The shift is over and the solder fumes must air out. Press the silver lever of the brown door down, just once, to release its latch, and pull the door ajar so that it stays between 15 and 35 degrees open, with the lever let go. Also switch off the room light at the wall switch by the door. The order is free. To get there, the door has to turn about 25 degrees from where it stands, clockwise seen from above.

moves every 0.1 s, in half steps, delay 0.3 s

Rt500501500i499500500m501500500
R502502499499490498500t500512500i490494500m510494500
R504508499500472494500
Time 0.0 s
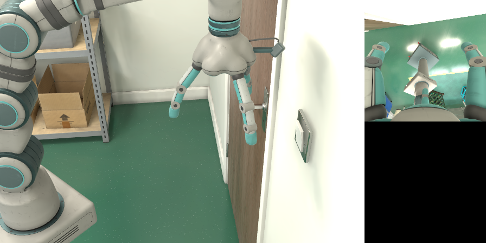C536 R518637448501600497445498416184t500394679i591553679m409553679e415594464

R508512499499456490500t500510499i491495499m509495499
R512514498497446486500t500507499i491495499m509495499
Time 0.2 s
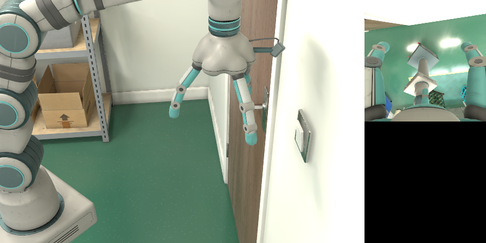C536 R518638448501600497448498415183t500399679i588551680m412551680e414594464

R512516498495438485500t500506500i490494500m510494500
R512516498494434483500t500506500i490494500m510494500
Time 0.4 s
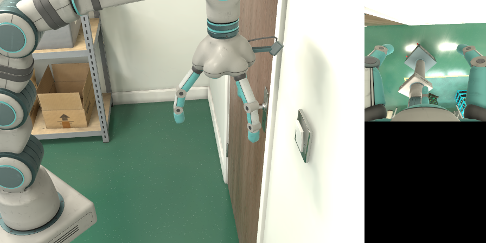C536 R519639448505600497462500407166t500407679i580546679m420546679e412593464

R512516498491434482500t500506500i489494500m511494500
R512516498487434481500t500507500i490494500m510494500
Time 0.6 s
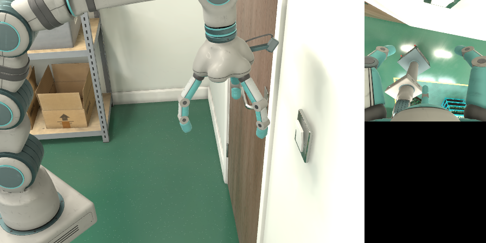C536 R521641448512599497485499401154t500412679i574543679m426543679e409593464

R512516498485436482500t500508500i490494500m510494500
R512516498484438485500t500509500i490494500m510494500
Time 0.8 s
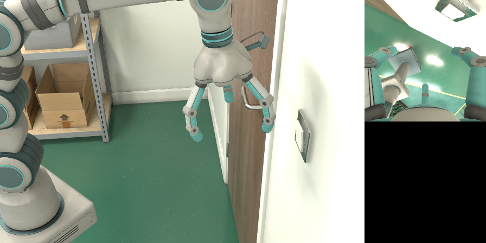C536 R522643448519598498510496401141t500416679i568539679m432539679e405592464

R512516498481440483500t500509500i490494500m510494500
R512514498481442483500t500509500i490494500m510494500
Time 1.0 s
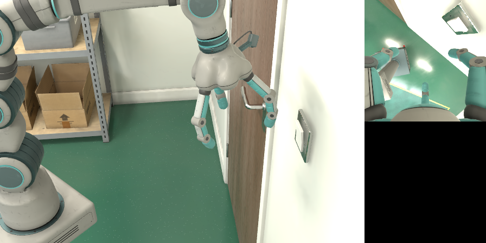C536 R524644448526597498534489406128t500420679i562535679m439535679e401592464

R512512498479442484500t500509500i490494500m510494500
R512514498478444485500t500510500i490494500m510494500
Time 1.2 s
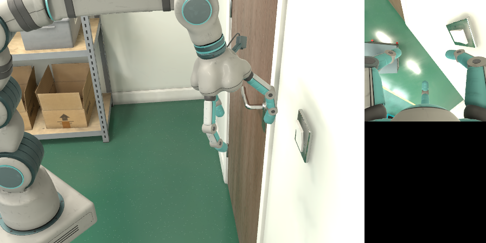C536 R526646447532595498553481418114t500426679i555532679m445532679e398591464

R512514498478446485500t500512500i489494500m510494500
R512512498477448483500t500512500i489494500m511494500
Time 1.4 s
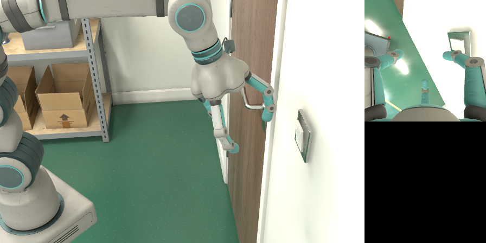C536 R527647447537593499565474429105t500431679i551529679m449529679e396591464

R512512498475450483500t500512500i490495500m510494500
R513512500474452486500t500512500i495497500m505498500
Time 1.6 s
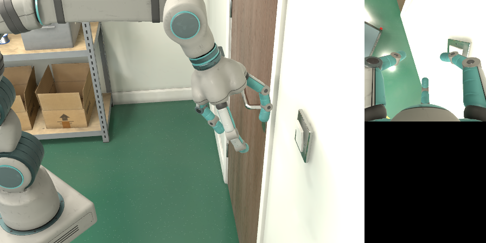C536 R529649447543590499579462451087t500439679i543525679m457525679e393591464

R513510500474454486500t500512500i497498500m503498500
R511510500471456485500t500501500m502499500
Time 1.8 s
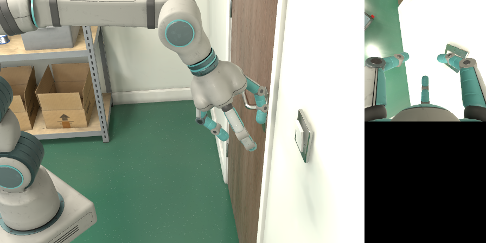C536 R530651447549587500583453471072t500447679i536521679m463521679e390592463

R510510499471458485500t500506498i488493496m512493496
R512510498471460485500t500505500i499500500m501500500
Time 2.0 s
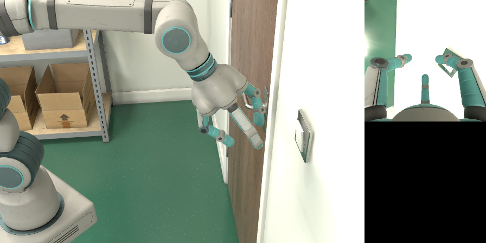C536 R532651447552585500585448486065t500453679i534520679m465520679e389592463

R513508500471460485500t500509498i491495497m508495497
R511508500472462487500t500502501i505503502m495503502
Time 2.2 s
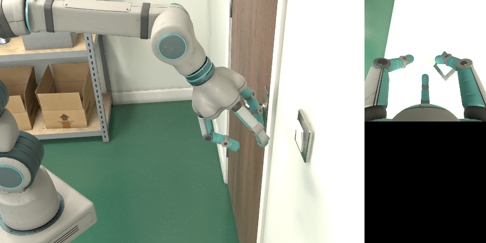C536 R533653447558581500581442511057t500456678i531518678m469518678e387592463

R510510499470464487500
R512506498470466487500
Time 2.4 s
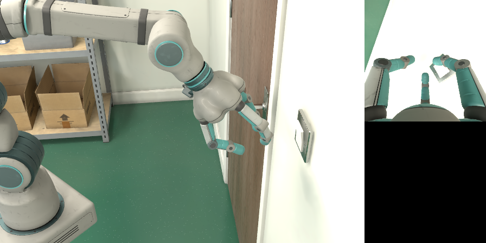C536 R535653446563578501574440530050t500462678i528517677m471517677e385592463

R513506500470468487500
R513508500470468487500
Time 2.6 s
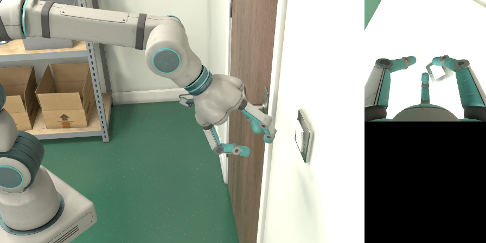C536 R536655446566575501566441546053t500462678i530518678m469518678e385592464

R513506500470470487500
R515506499472472487500
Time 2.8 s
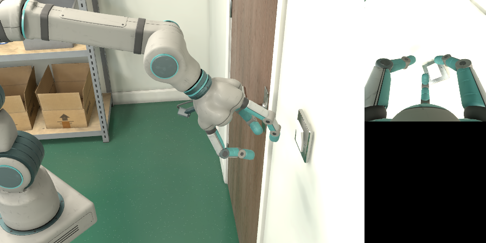C536 R538655446569572501557444561056t500462679i532519679m467519679e384592464

R520504501474476488500
R524502502475478490500
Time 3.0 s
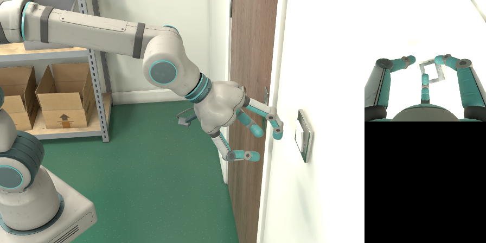C536 R539656446572569501547450573056t500462679i533519679m467519679e384593464

R530502502483486493500
R537500502
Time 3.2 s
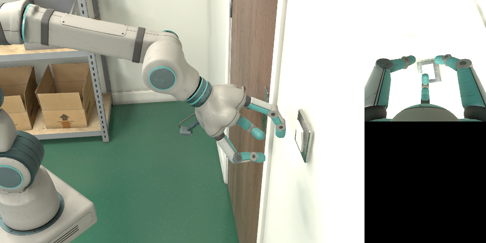C536 R542656446575566501537456582056t500462679i533519679m467519679e385593464

R536502504
R529500503500500500500
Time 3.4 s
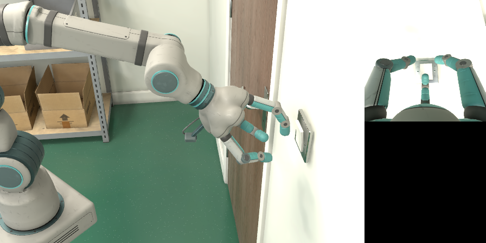C536 R545656446577564501531461587056t500462679i533519679m467519679e387593464

R518500502
R509502501m496503502
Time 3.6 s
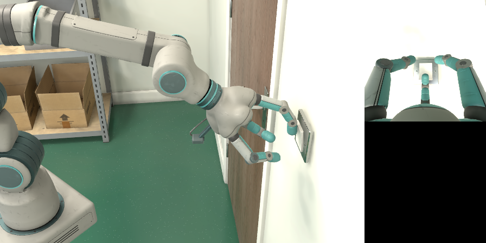C536 R549657447577564501531461587055t500462679i533519679m469518678e391593463

Rm493504503
R504504501m491505503
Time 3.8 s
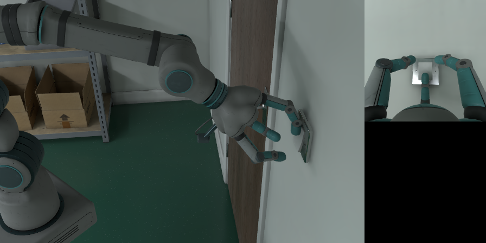C536 R551656447577563501530462587052t500462679i533519679m472516677e392593463

Rm490506504
R491504503m489507504
R469506509m488508505
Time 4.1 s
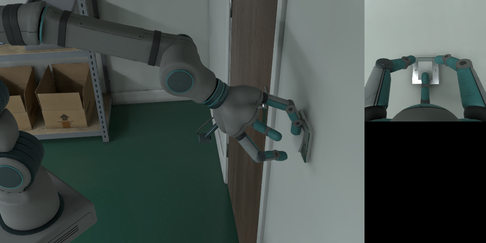C536 R551656447578563501530461587052t500462679i533519679m473515676e392593463

R449504525500498500500m490507503
R438508546m499500500
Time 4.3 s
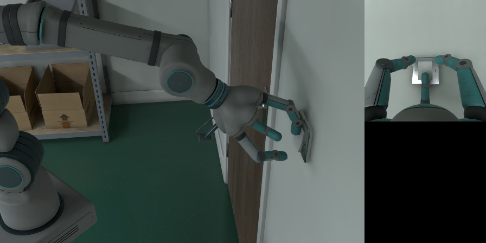C536 R550656447577563501530461587055t500462679i533519679m469517678e391593464

R439512567501498502500m504497498
R444514582501496502500m506496498
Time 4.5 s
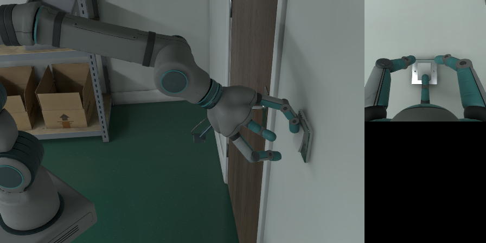C536 R545657450578563502529461587061t500462679i533519679m462523681e386593463

R450516592
R457520598501496502500
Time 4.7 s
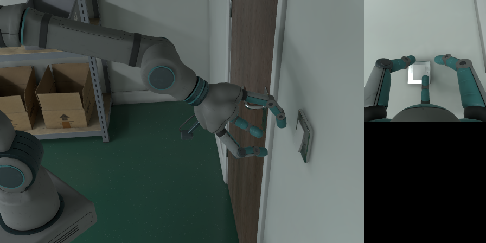C536 R538658457577563502529461588060t500461679i533519679m463521680e378594462

R464520600
R468520601
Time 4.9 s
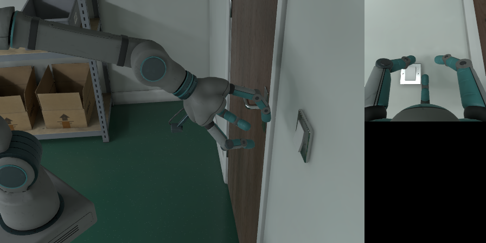C536 R532660467577563503528462588057t500461679i533519679m466519679e372595460

R473520601502496499500
R477522602
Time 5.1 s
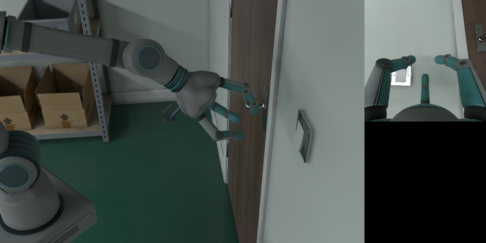C536 R528662477577564503528462588057t500461679i533519679m467519679e370596457

R480524603502496499500
R482524604501496502500
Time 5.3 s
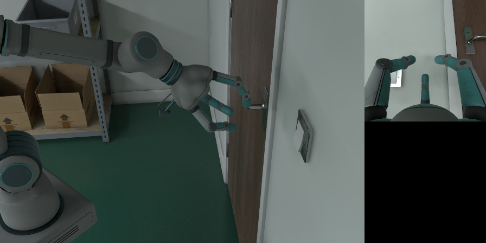C536 R525664489577564504527462588057t500461679i533519679m467519679e370597454

R486526603501496502500
R490526603
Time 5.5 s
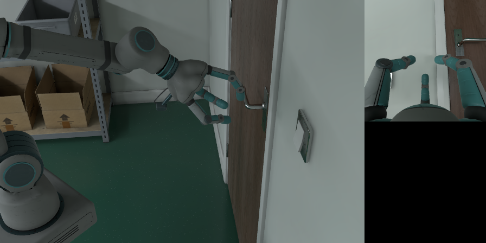C536 R523667500577563504526462589057t500461679i533519679m467519679e372598453

R492528603502496499500
R494528602
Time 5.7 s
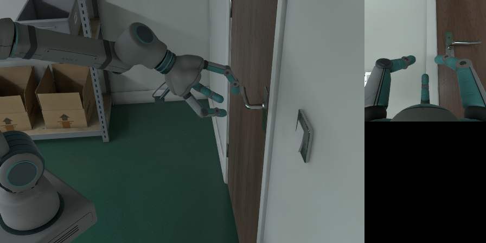C536 R521670511577564505526462589057t500461679i533519679m467519679e377598454

R498530601503496501500
R504532599503494501500
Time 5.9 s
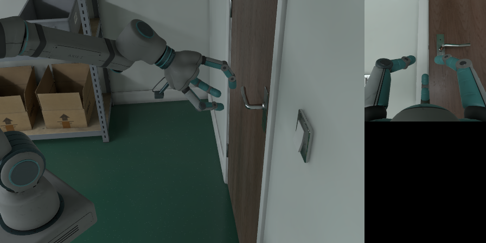C536 R521672523577564506525462589057t500461679i533519679m467519679e383598457

R509536597
R513538591500496500500
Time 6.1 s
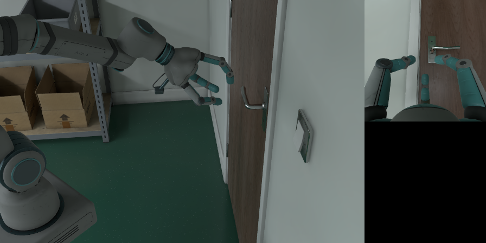C536 R520676534577564506524462589057t500461679i533519679m467519679e388598462

R525544580500496500500
R535546568
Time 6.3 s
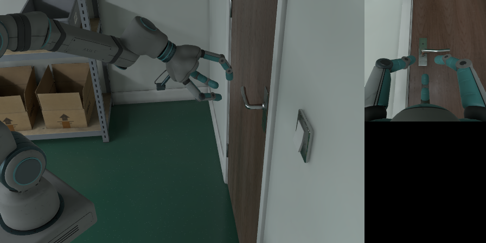C536 R521680545576564508523462589057t500461679i533519679m467519679e394598468

R546550545
R555548523
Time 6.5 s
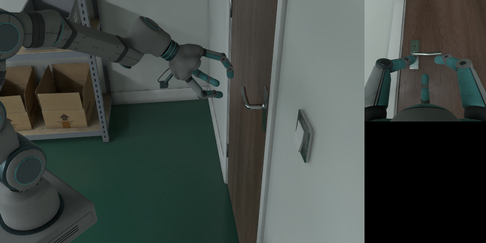C536 R524684554576564508522462590057t500461679i533519679m467519679e400600475

R558548507502498499500
R551548505
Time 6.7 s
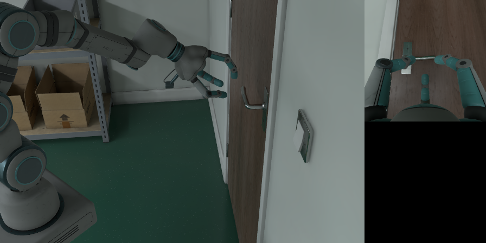C536 R528690560576564508522462590057t500462679i533519679m467519679e405603482

R541548502e536518523
R530552500
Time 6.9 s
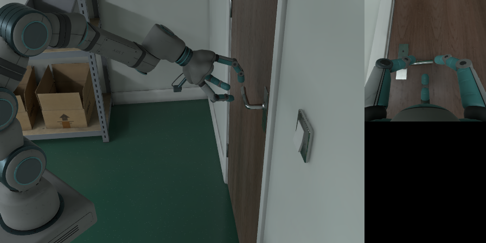C536 R533694561576564508522462590057t500462679i533519679m467519679e408604484

R521554499
R513556500
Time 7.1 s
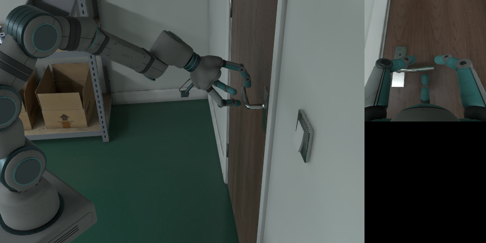C536 R539701562576564509522462590057t500462679i533519679m467519679e415607489

R506558500
R503558501
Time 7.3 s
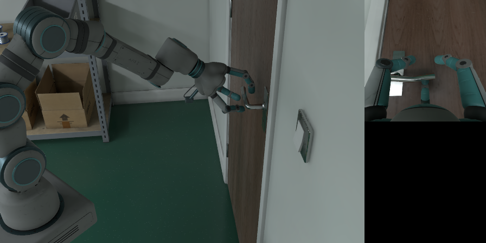C536 R541707562576564509522462590057t500462679i533519679m467519679e418610490

R501556497
R498560494
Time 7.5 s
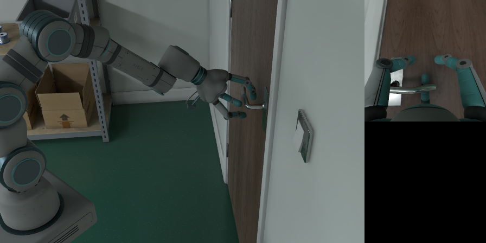C536 R542713562576564509522462590057t500462679i533519679m467519679e420613492

R499564485
R500562477m503498500
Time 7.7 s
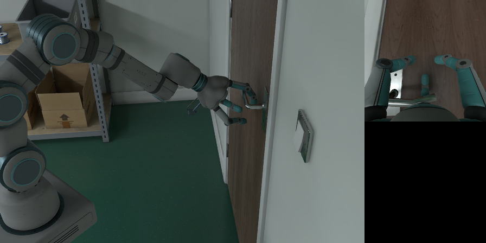C536 R543718562576564509521461590058t500462679i533519679m465520679e422616493

R493552475m504497499
R486540478m504495499
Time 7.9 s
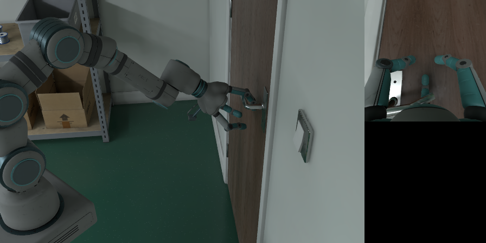C536 R543724561577564509521461590059t500462679i533519679m464521679e423618493

R483528483m505494499
Rm505493499
